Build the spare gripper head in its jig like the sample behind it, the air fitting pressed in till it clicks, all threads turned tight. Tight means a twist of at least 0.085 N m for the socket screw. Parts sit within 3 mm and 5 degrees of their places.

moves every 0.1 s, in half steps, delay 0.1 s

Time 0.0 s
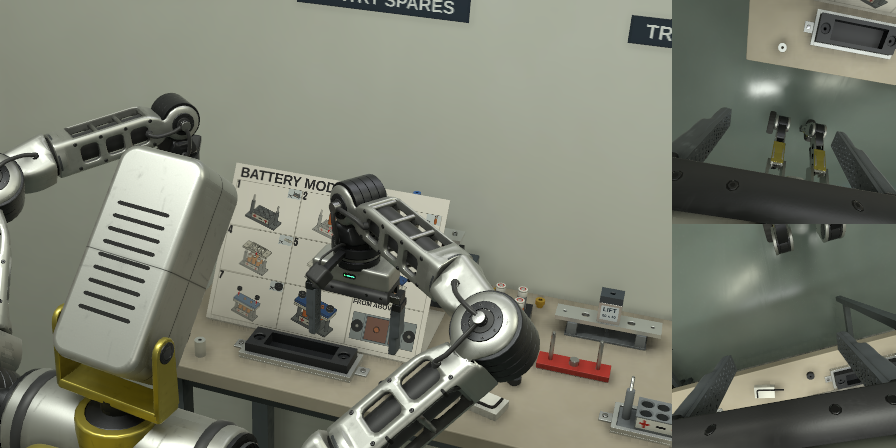C528 R510707554500600500408500540110e547663493 L441703616500600500592500460110e382662577

hold
Re505510506
Re514526516
Re518534520
Re519536522
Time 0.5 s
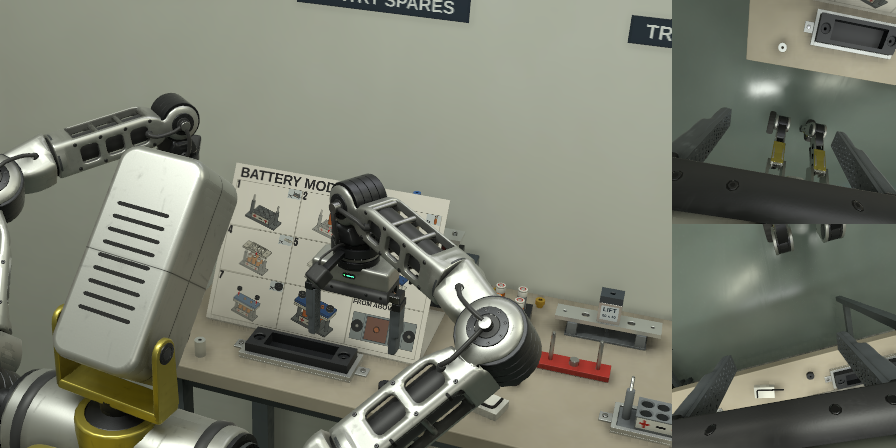C528 R509706554500600500408500540110e548666495 L441703616500600500592500460110e382662577

Re515538524
Re513538525
Re511536524
Re507526516
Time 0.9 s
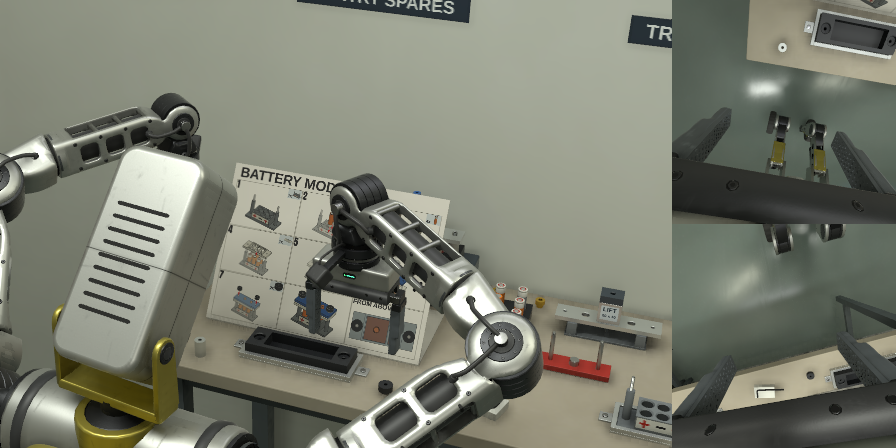C528 R510706554500600500409500540110e552674500 L441703616500600500592500460110e381662577

hold
hold
hold
B504500495
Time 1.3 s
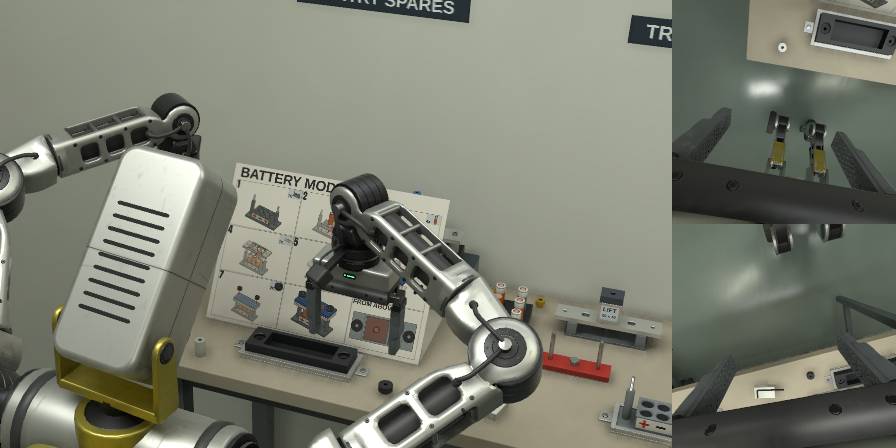C528 R510707554500600500409500540110e553678502 L441703616500600500592500460110e381662577

B514500485
B527499471
B539499459
R505502502 L505502502 B548498448
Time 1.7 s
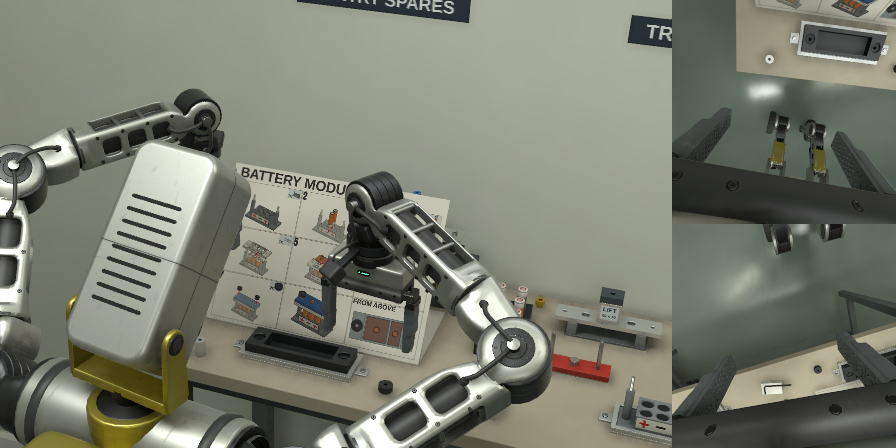C528 R517706556500600500411500546110e556677502 L452703623500600500589500454110e388662585

B555497440
B560496435
B563496433
L503500501 B562496433
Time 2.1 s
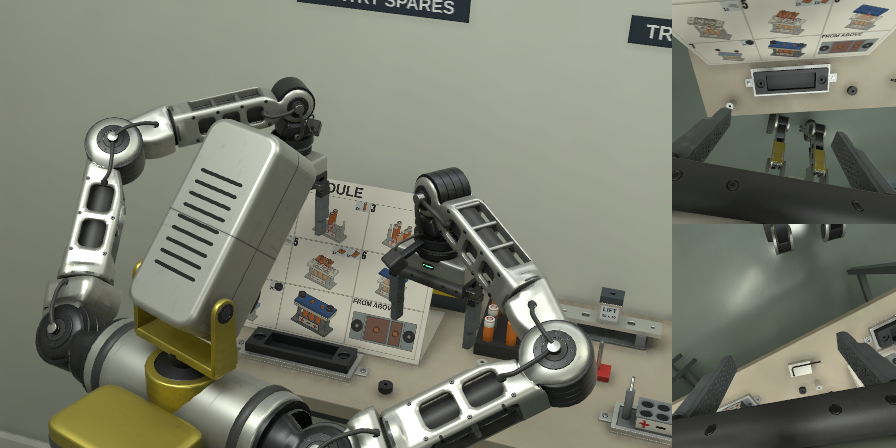C528 R541706561500600500421500562110e568678501 L490703639500600500579500438110e418662612

R499500498 L502500499 B558497437
B552497443
B544498452
B534498463
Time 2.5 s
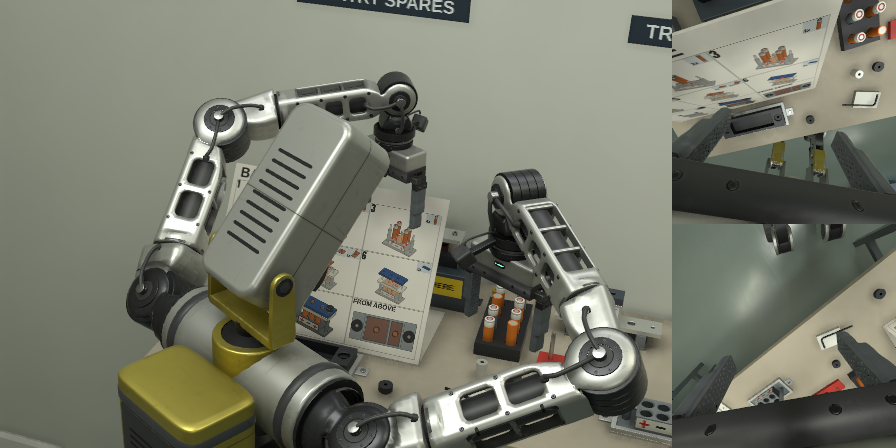C528 R566707562500600500434500575110e581678497 L530704648500600500566500425110e456662636

L496498500 B522499475
R497498499 B510500489
R496498502 L494498501 B502500502
B500500513
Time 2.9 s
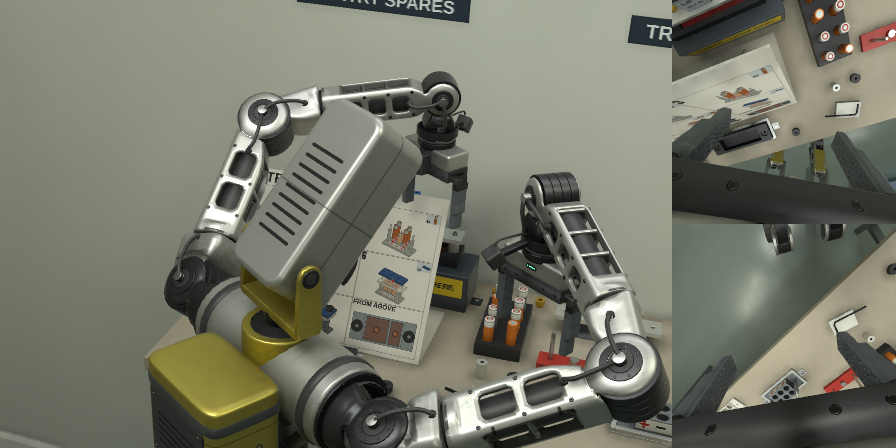C528 R574707561500600500439500579110e587678495 L544703649500600500561500421110e473662643

B502500524
B505501534
B507501543
R499500503 L498500501 B508500551
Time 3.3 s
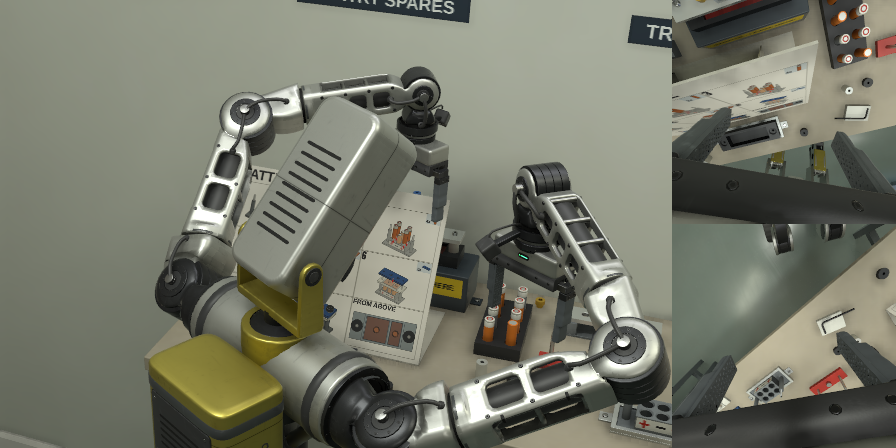C528 R572707570500600500433500574110e590677503 L535703655500600500567500426110e466662643

L498500501 B508500559
B509500566
B510501571
L498500501 B510501574
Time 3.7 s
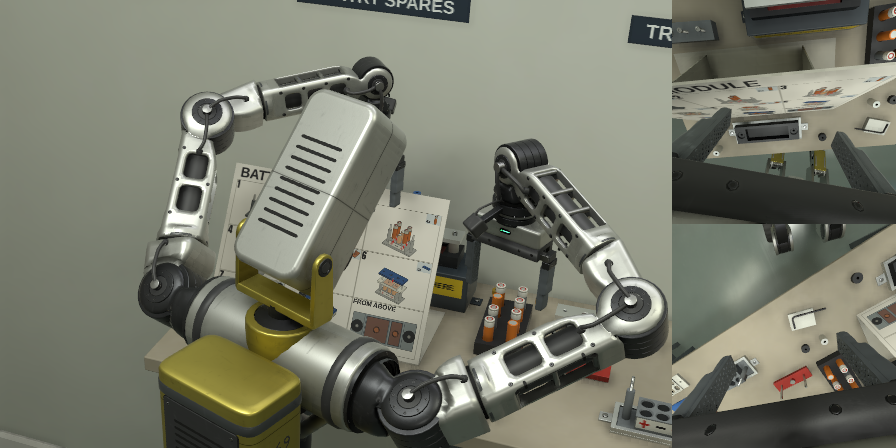C528 R566706594500600500418500558110e598677535 L510703669500600500582500443110e445662642

B510501577
B510500578
R498500501 L500500500 B510500577
B510501575
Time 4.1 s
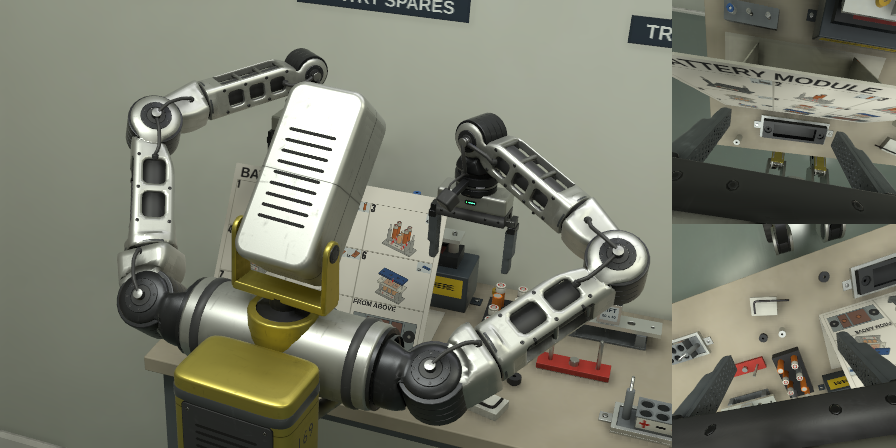C528 R555706614500600500408500539110e599677559 L485703676500600500592500461110e429662637

B510501572
B509501567
R502500499 B508500561
B507500553
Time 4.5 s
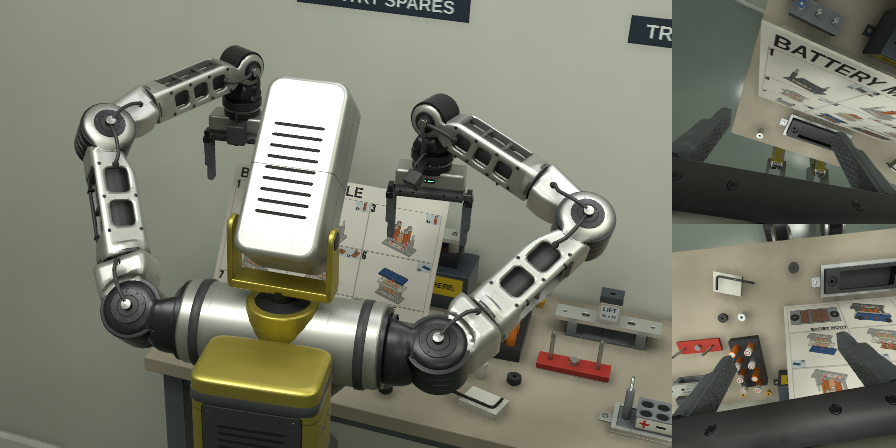C528 R539707633500600500402500519110e594677589 L458703678500600500598500482110e411662627

B506500545
L503500501 B505501536
R502500499 B504500526
B502500516
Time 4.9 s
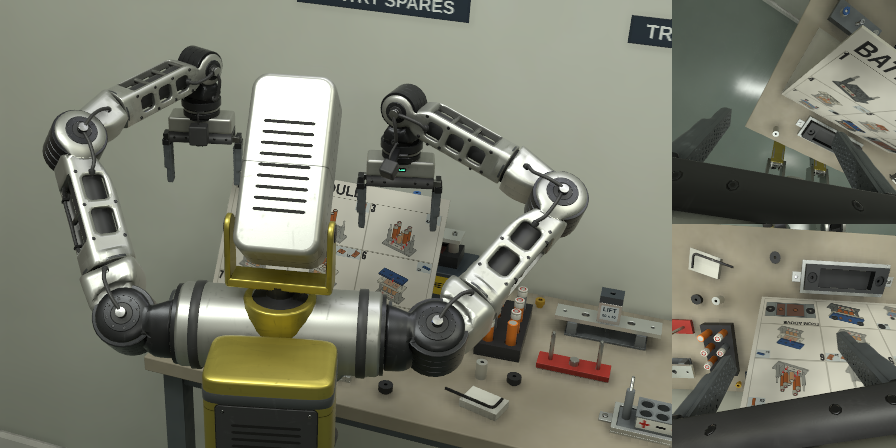C528 R528707642500600500400500506110e588677607 L442703676500600500600500495110e401662619

R504500498
L502500499
hold
R500500500
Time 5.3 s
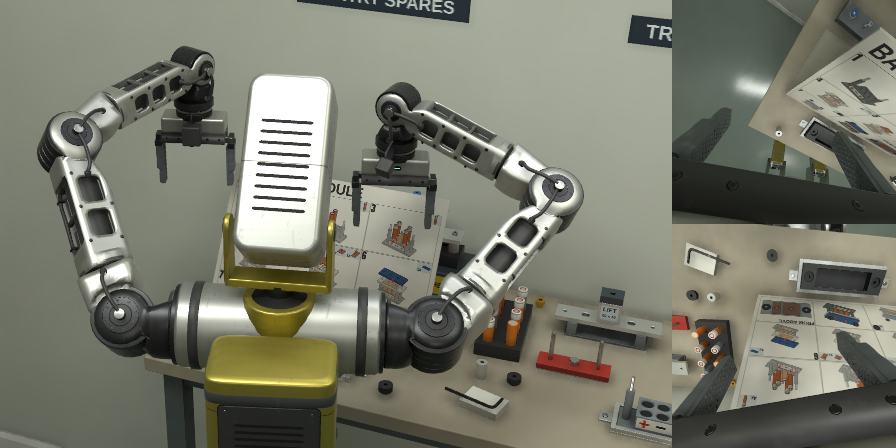C528 R527706643500600500400500504110e586678611 L440703675500600500600500496110e400662617

hold
hold
R521488497500502500495e511492484
R543480494500504500485e523484463
R569498489500506500500e540490443
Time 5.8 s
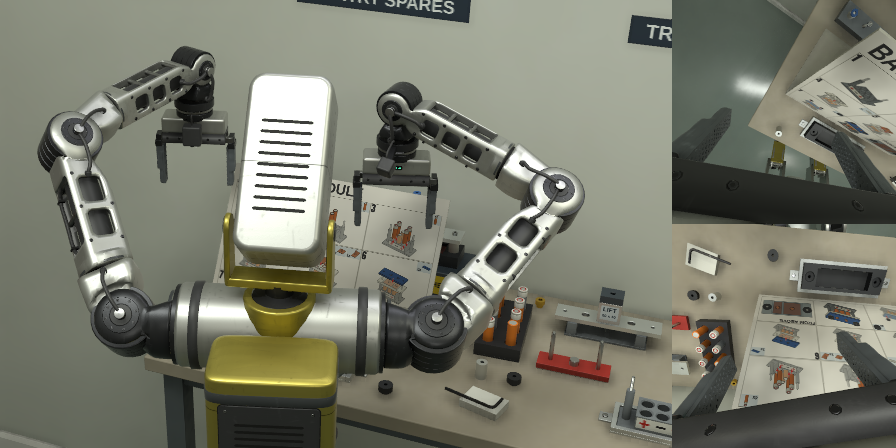C528 R529706643500600500400500504110e587677609 L440703676500600500600500496110e400662617

R588522487500510500490e554506430
R595538488500510500500e558528434
R594544489500510500490e553544443
R593546487500510500500
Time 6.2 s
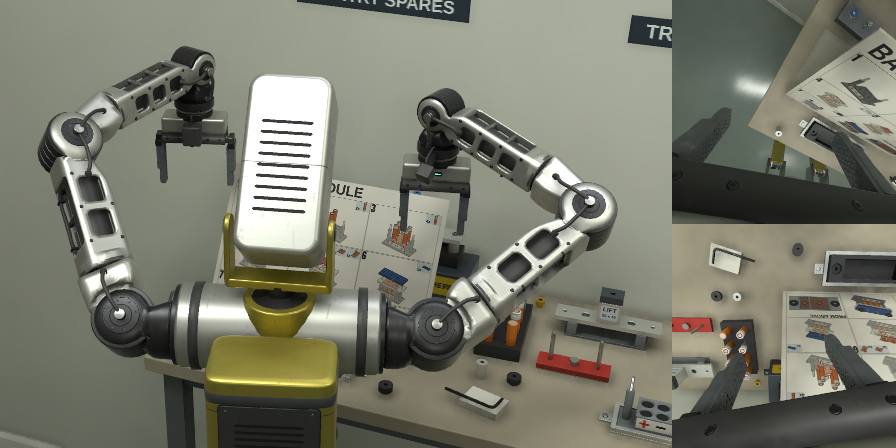C528 R547709640500600500401500511085e598678596 L440703675500600500600500496110e400662617

R593548487499508498490
R591550488499508498500
R590550486500510500490
R590548486500510500500
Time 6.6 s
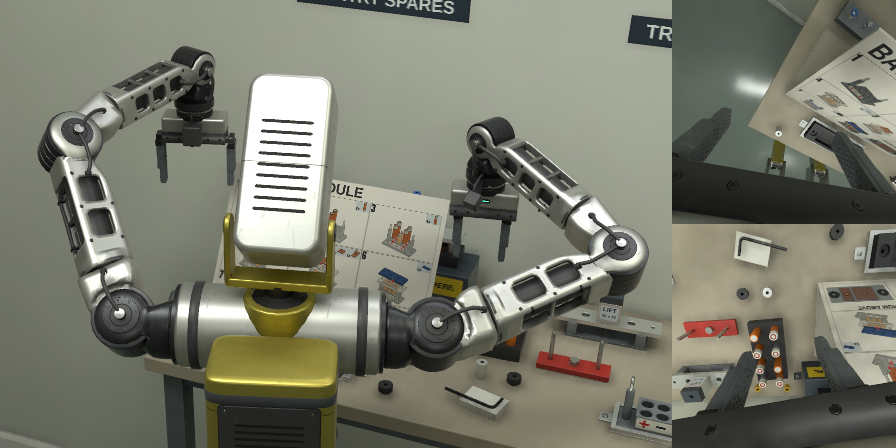C528 R567720637500600500402500517065e608691584 L440703676500600500600500496110e400662617

R591548488499510498491
R587548489499508498500
R583546489502508499493
R577546490502508499500
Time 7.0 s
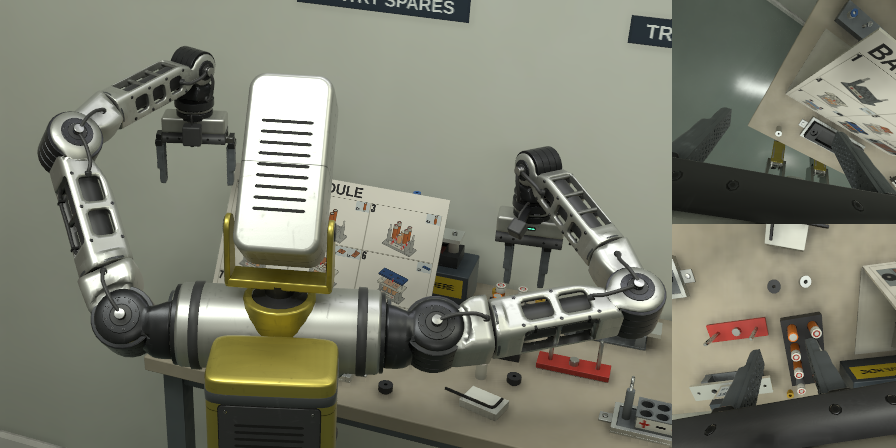C528 R587731635500600499403500524046e612701572 L440703676500600500600500496110e400662617

R572546490499508498493
R566544490499506498500
R558544492502506499497
R547546492500506500500
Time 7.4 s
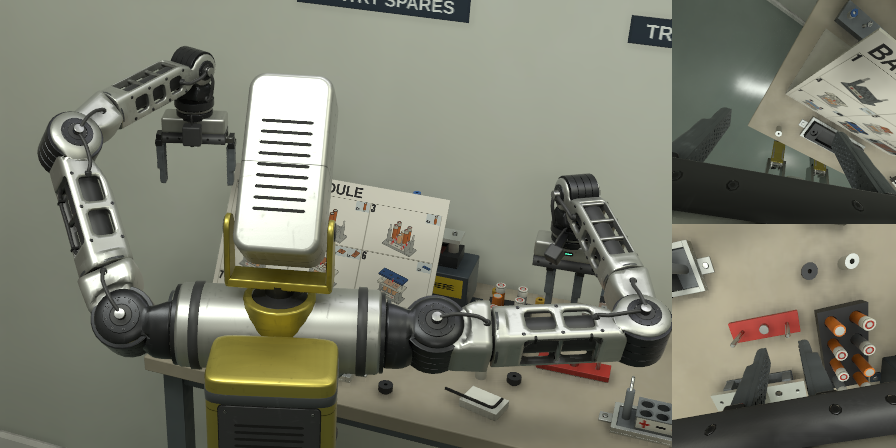C528 R604741632500600500405500530032e613707564 L440703676500600500600500496110e400662617

R535544495
R517530499
R504516500
R500506500
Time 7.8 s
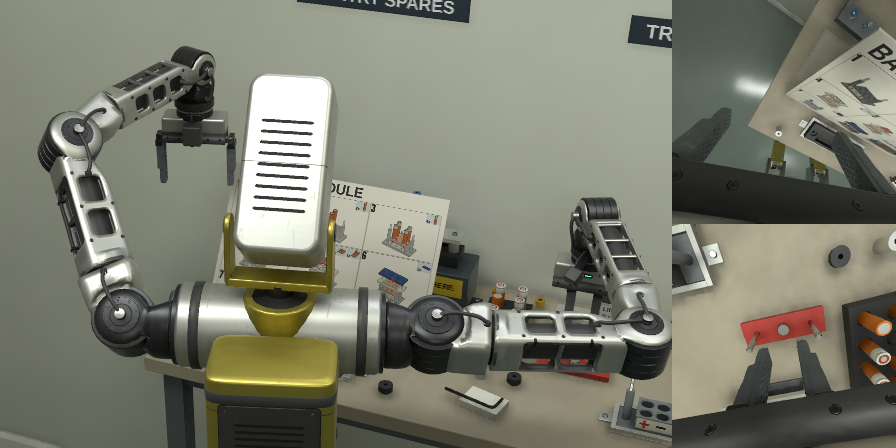C528 R611750631500600500405500532029e613710561 L440703676500600500600500496110e400662617

hold
hold
R500498500500512500500
R500496500500524500500
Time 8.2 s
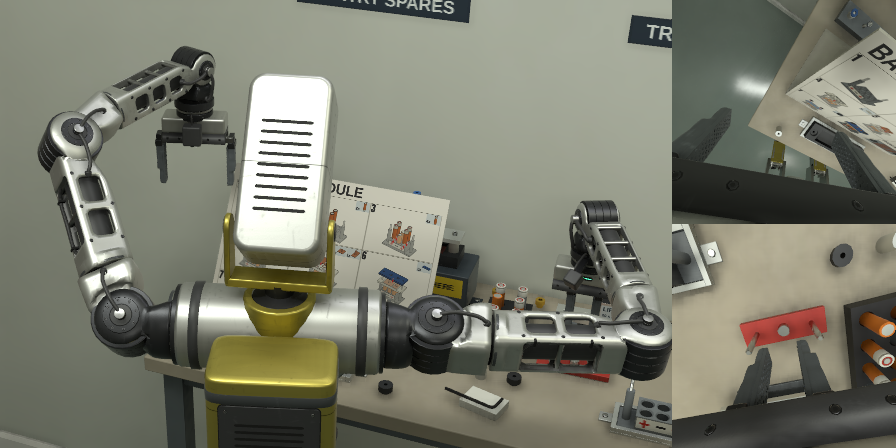C528 R611751631500600500405500532029e613710561 L440703676500600500600500496110e400662617

R500496500500528500500
R500496500500524500500
R500500500500516500500
R500506500
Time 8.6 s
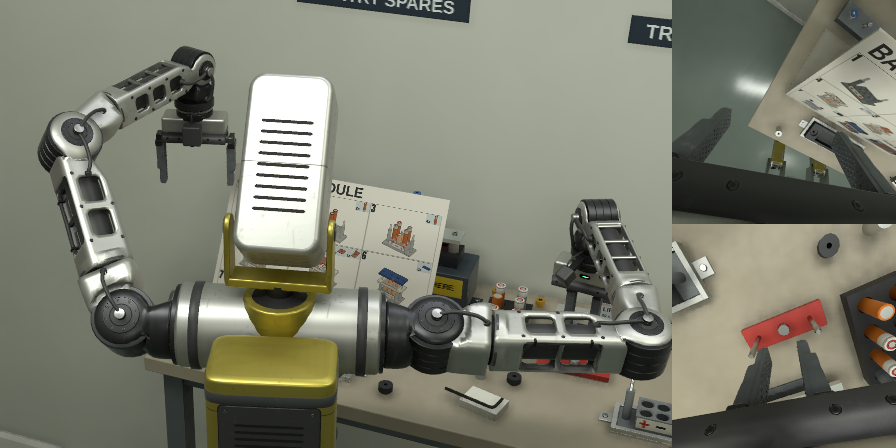C528 R611750631500600500413500549029e613710561 L440703676500600500600500496110e400662617

hold
hold
hold
R500520500
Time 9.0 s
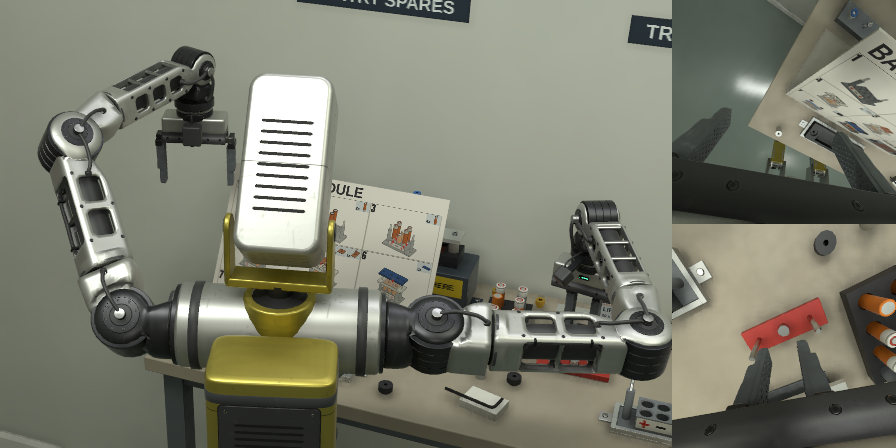C528 R611751631500600500414500552029e613710561 L440703676500600500600500496110e400662617

R499538498
R499546498
R499550498
R500550500
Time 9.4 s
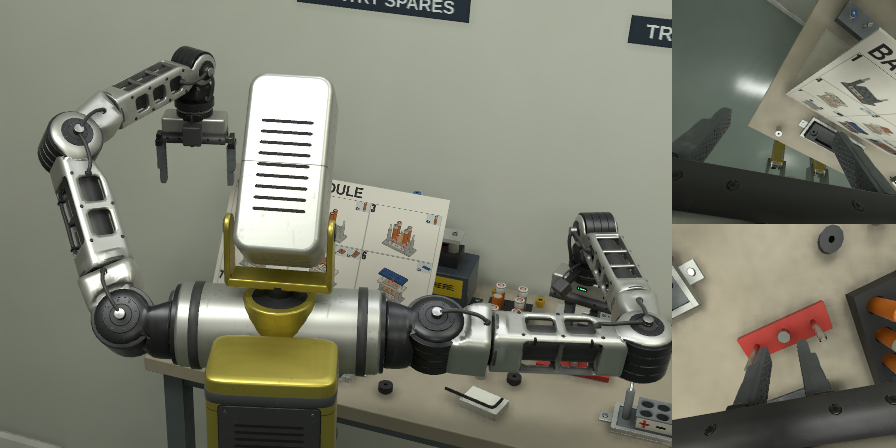C528 R611757631500600500414500552029e613710560 L440703676500600500600500496110e400662617

R500546500
R500532500
R500518500
R500508500
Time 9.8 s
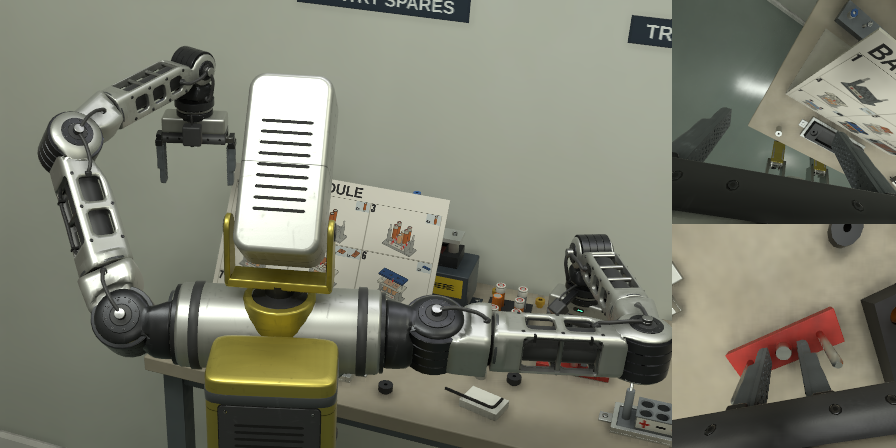C528 R611767631500600500414500552029e613711559 L440703676500600500600500496110e400662617

hold
hold
R500500500500500500471
hold
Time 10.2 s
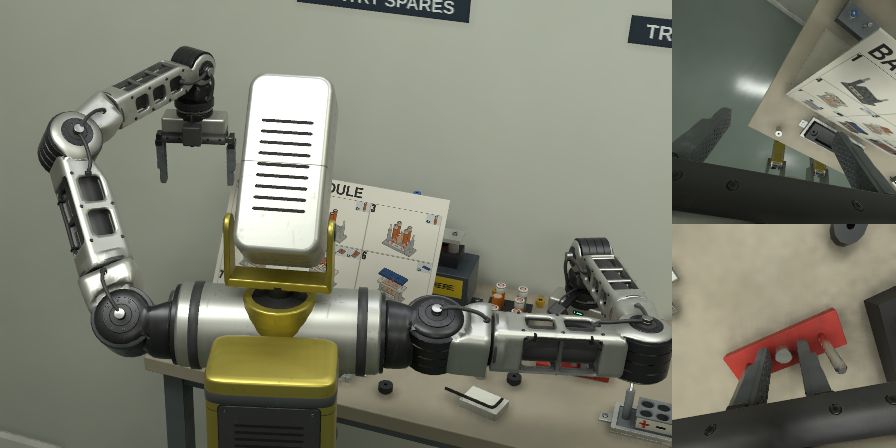C528 R611768631500600500414500552029e613711559 L440703676500600500600500496110e400662617

hold
hold
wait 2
R499472498
R495440498
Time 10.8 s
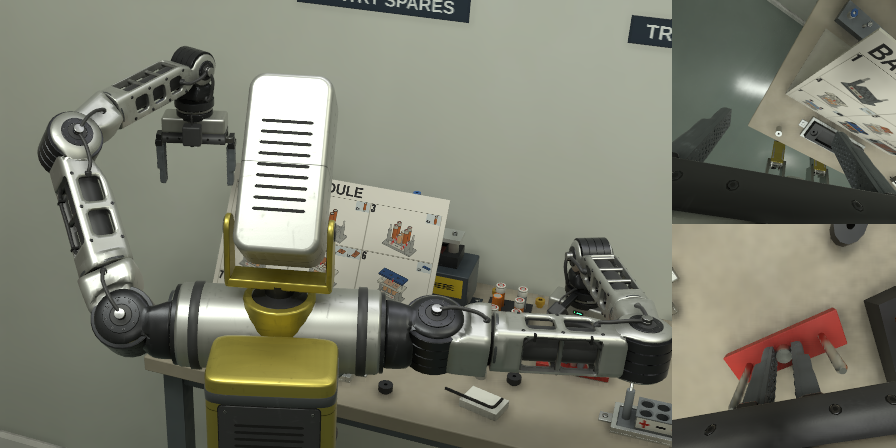C528 R611767631500600499414500552017e613711559 L440703676500600500600500496110e400662617

R480416494
R462410489
R437430478
R414460470
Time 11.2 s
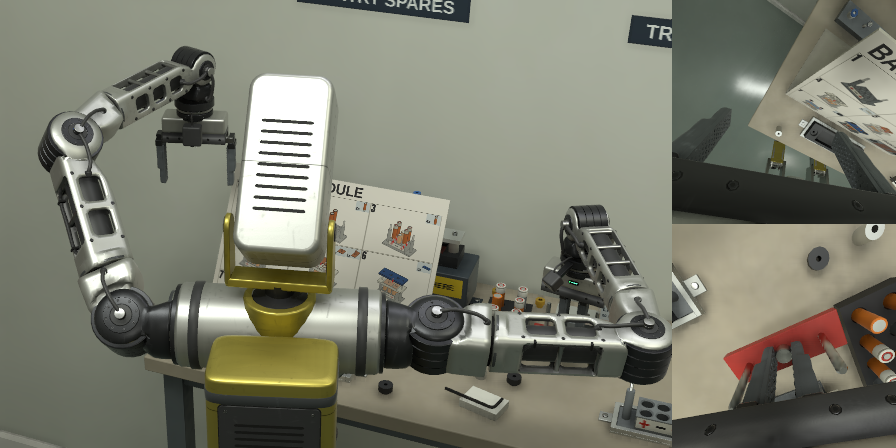C528 R605750629500600500414500552017e613710559 L440703676500600500600500496110e400662617

R402484472500500500500
R394500479
R392508489
R391508496
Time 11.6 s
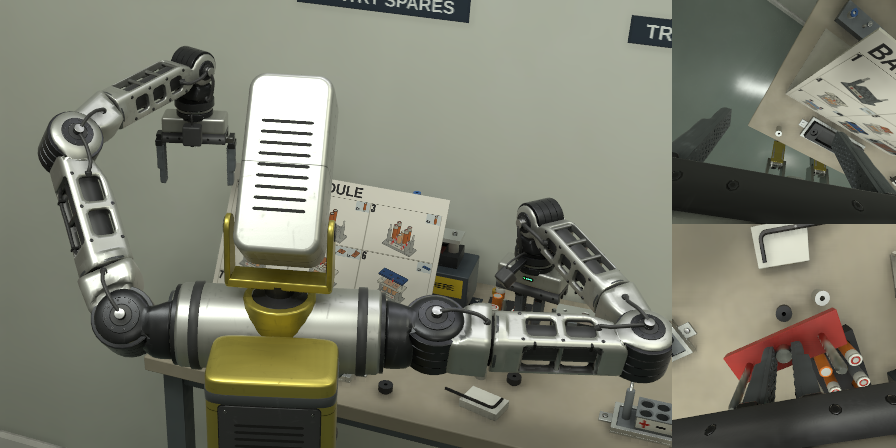C528 R583747623501600500414501552017e613710559 L440703675500600500600500496110e400662617

R390508503
R390508508e492464580 Le500500500
R389508512e483458593
R391506516e474454599
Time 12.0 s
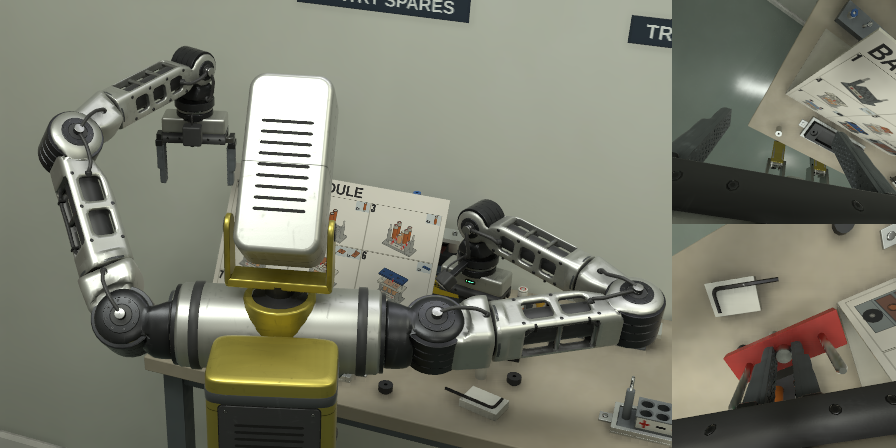C528 R560749624501600500414501552017e612704573 L440703676500600500600500496110e400662617

R391508516501502502500
R392506518
R390506519
R390508519e423466602
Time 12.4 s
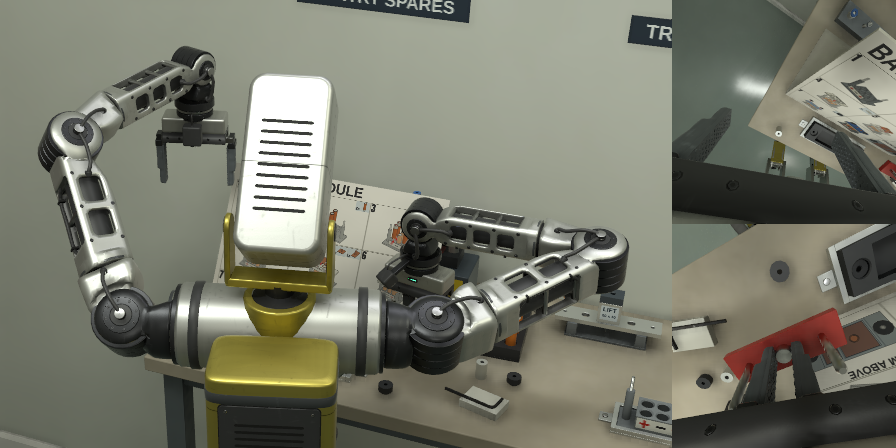C528 R536751628501600500415501552017e604695596 L440703676500600500600500496110e400662617

R393508520
R395508521
R399510519
R404510517
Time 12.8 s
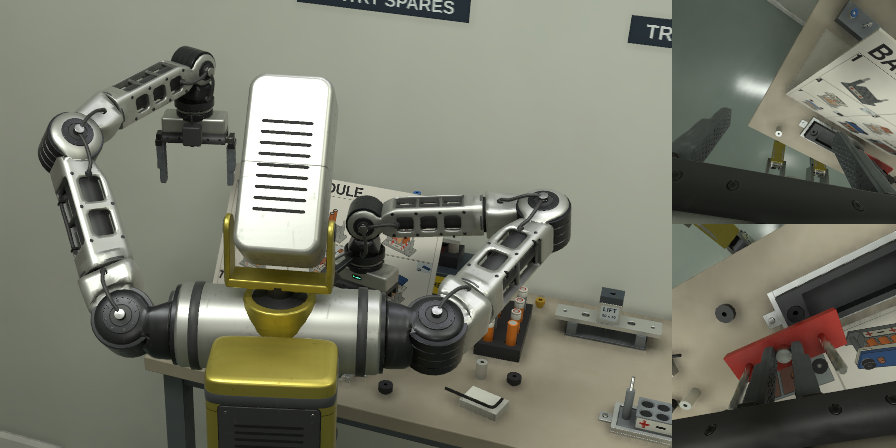C528 R513753632501600500415501552017e586689617 L440703676500600500600500496110e400662617

R411512516
R418514517e419498540
R431520513e431502531
R445524509e447510524
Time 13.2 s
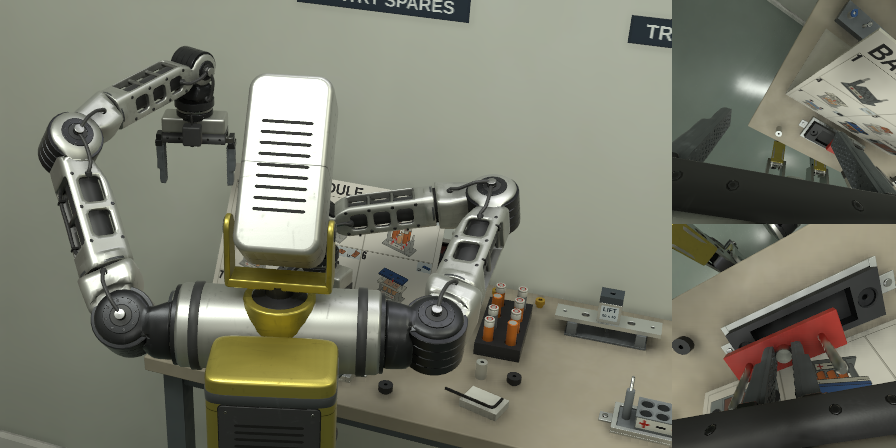C528 R495756635501600500415500552017e567689628 L440703676500600500600500496110e400662617

R469522505e469512514
R490516502e489508505
hold
R500502500
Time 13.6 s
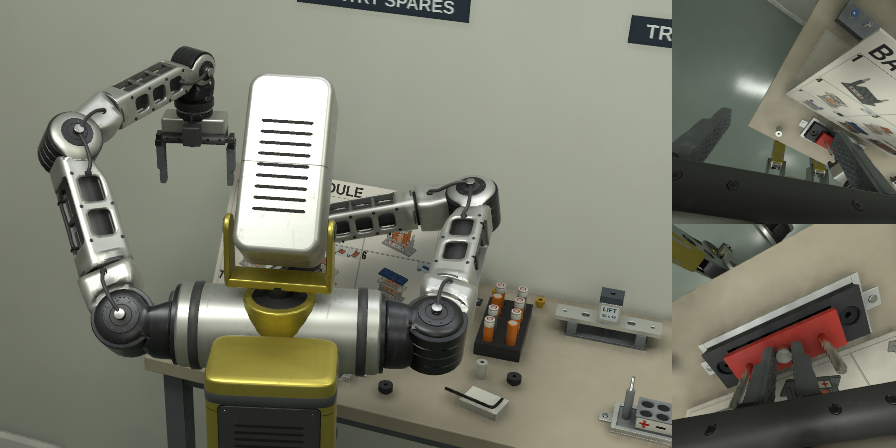C528 R489760636500600500415500552017e560691632 L440704676500600500600500496110e400662617

hold
hold
R500502500
R502504499
R502506499
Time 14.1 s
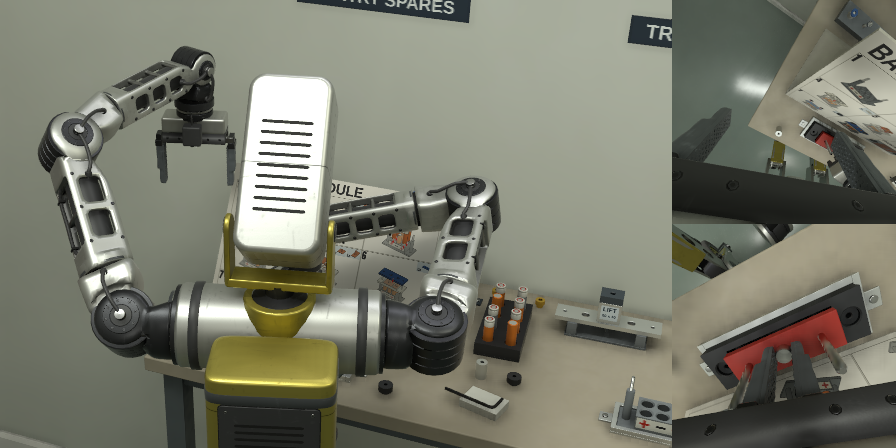C528 R489761636500600500415500552017e560691632 L440703676500600500600500496110e400662617

R500508500500502500500
hold
hold
hold
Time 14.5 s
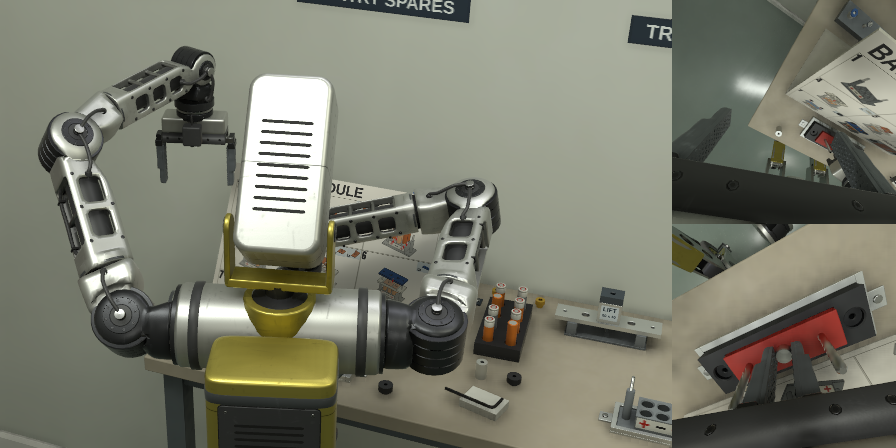C528 R489762636500600500415500553017e560692632 L440703676500600500600500496110e400662617

R500510500
R500520500
R500518500
R500510500
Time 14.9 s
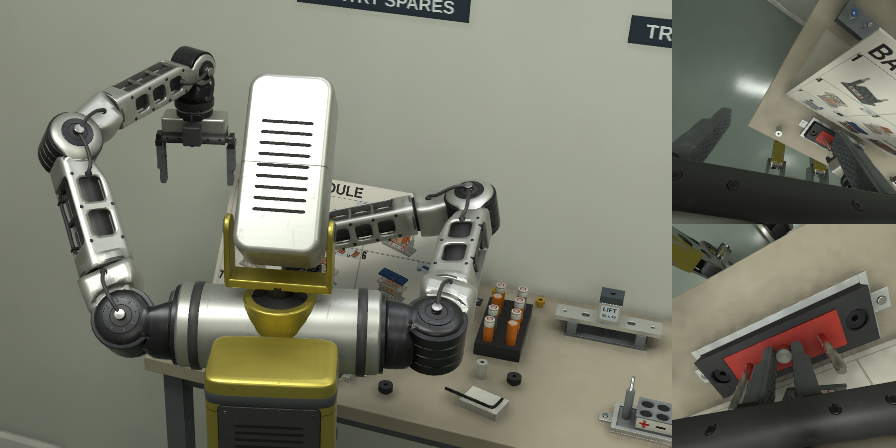C528 R489765636500600500415500553017e559693632 L440703676500600500600500496110e400662617

hold
hold
R499502498500500500510
R499502498500500500508
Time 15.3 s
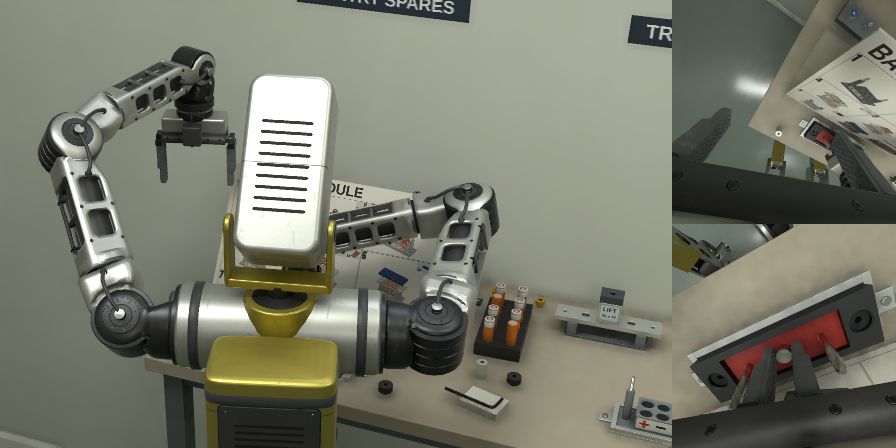C528 R489766636500600500415500553017e559694633 L440703676500600500600500496110e400662617

hold
hold
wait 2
R500478500 L501492482500494500492
R502452499 L503492463500486500476
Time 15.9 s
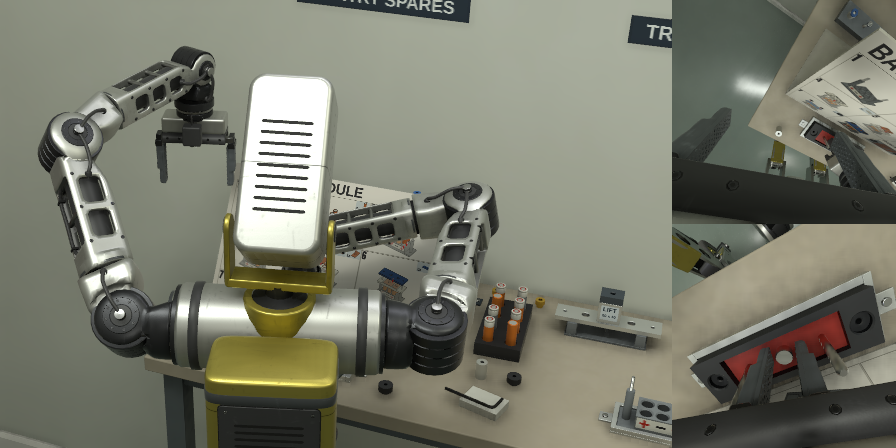C528 R489766636500600500415500553025e559694633 L440703675500600500600500497110e400662617

R508422494500506500500 L504516441500480500500
R518404486500514500505 L505550428500474500486
R544418465500538500500e547446464 L506566425500472500500e454500466
R574448445500562500503e574456449 L506570430499474498489e463500471
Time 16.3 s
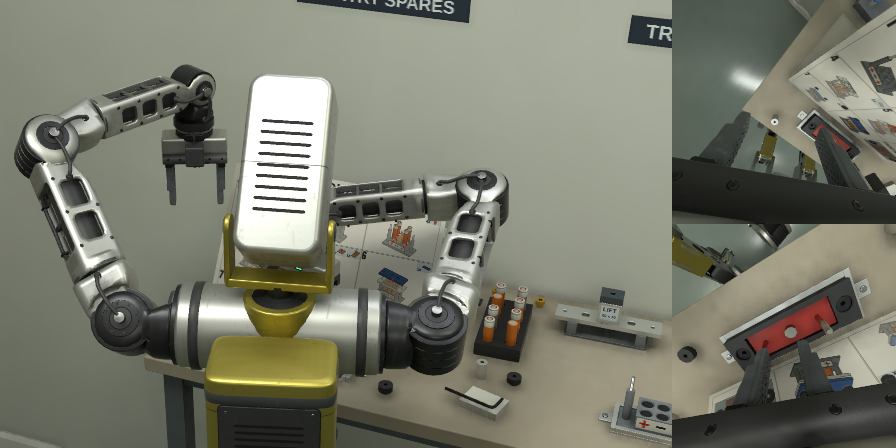C528 R492748633500600501420499560030e563687629 L441710662500600501599500514072e392661611

R601484446500580500500e595480438 L507572433499478498500e464514483
R615510459498592501503e609502425 L506574440498480501491e465528496
R623520476497596499500 L504572450498482501500e476524500
R626520487499598498500 L504570459500484500495e484516498
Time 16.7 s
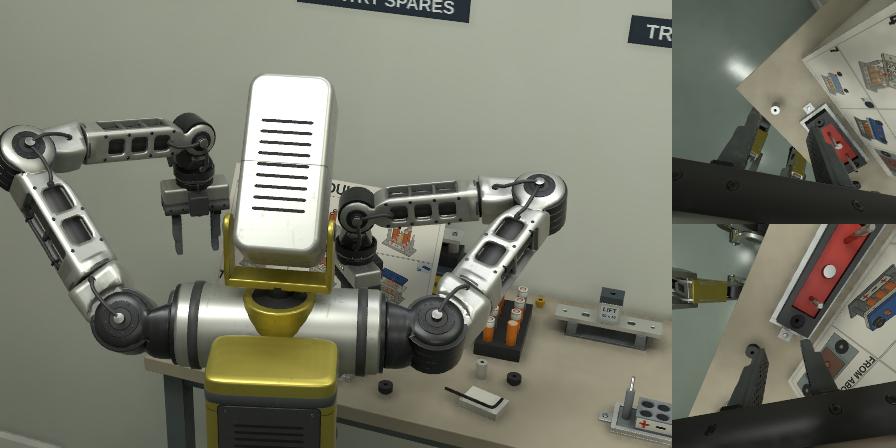C528 R515745623500600501471499596037e583681616 L443726648500600500595500530052e384663607

R628520497500598500500 L502568466500488500500e487520506
R626520503500596500503 L502568471499490498497e485532515
R621522505497590499500 L503566477499492498500e488530518
R614522506499586498500 L501562482500494500500e497524519
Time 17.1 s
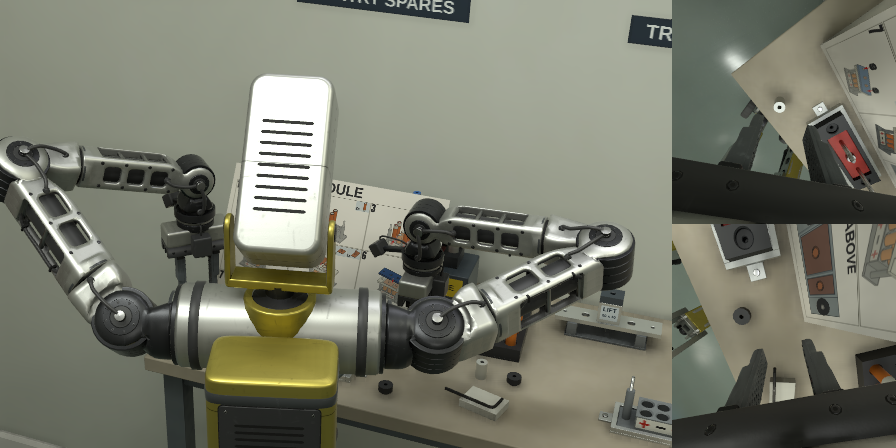C528 R545750623499600500549500587040e608694586 L443743640500600500592500540044e380670609

R605524505499578498500 L501560487500496500500e496532521
R593528507499568498500 L500556491500496500500e495536522
R575536506499556498500 L498552496
R556540503499542498503 L499546498
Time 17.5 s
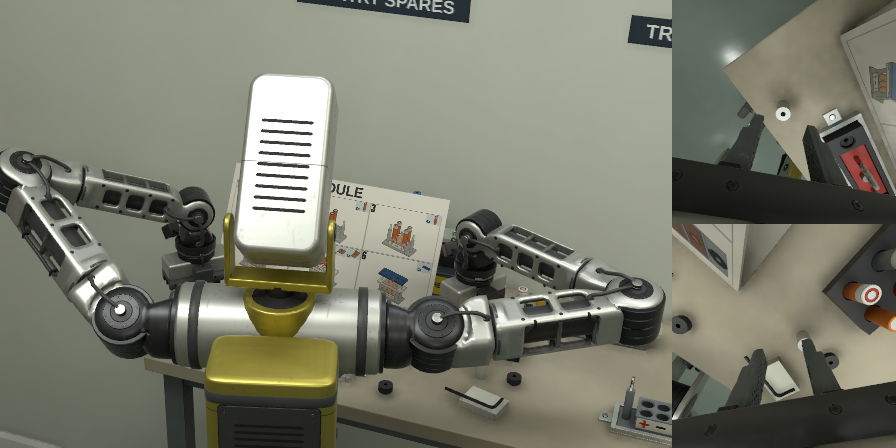C528 R563755624499600500584501555040e612703573 L443754638500600500591500542044e380675613

R531530501499522498500 L502532499
R509518500 L500516500e499514507
R500508500 L500506500e497512503
hold
